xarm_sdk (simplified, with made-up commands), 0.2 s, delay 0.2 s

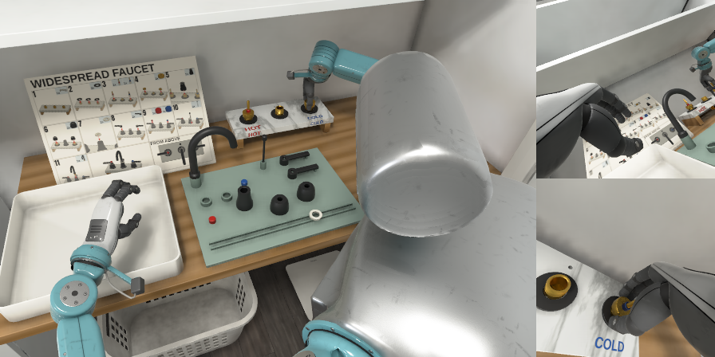R 544 -536 90, 0 0 -100, 56 -83 0, 38, tips 15 20 124, 22 72 125, 4 74 126. L 588 109 148, 35 -78 -51, -37 39 -84, 40, tips 15 -19 124, 21 -75 125, 4 -74 125. Base. Camera 81 375 709, 40 -60 -69, -82 -57 2
right.set_servo_cartesian([543.9, -535.5, 90.4, -179.9, 0.0, 34.3])
right.set_gripper_position(332)
right.move_thumb(14.7, 20.5, 124.3)
right.move_index(21.9, 72.3, 125.4)
right.move_middle(3.6, 73.8, 125.8)
left.set_servo_cartesian([587.9, 108.9, 148.2, -121.4, -8.7, -150.3])
left.set_gripper_position(356)
left.move_thumb(15.0, -19.2, 124.5)
left.move_index(21.1, -74.6, 125.2)
left.move_middle(4.3, -74.3, 125.1)
base.move(0.0, 0.0, 0.0)

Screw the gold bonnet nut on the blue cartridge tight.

right.set_servo_cartesian([540.8, -535.6, 90.5, -179.6, 0.0, 84.3])
right.set_gripper_position(362)
right.move_thumb(14.8, 18.6, 124.3)
right.move_index(21.8, 74.1, 125.3)
right.move_middle(3.7, 74.6, 124.8)
left.set_servo_cartesian([587.9, 108.8, 148.0, -121.4, -8.7, -150.3])
left.set_gripper_position(358)
left.move_thumb(14.5, -18.7, 124.2)
left.move_index(21.1, -74.7, 125.2)
left.move_middle(4.3, -74.7, 125.1)
base.move(-0.1, -0.1, 0.0)
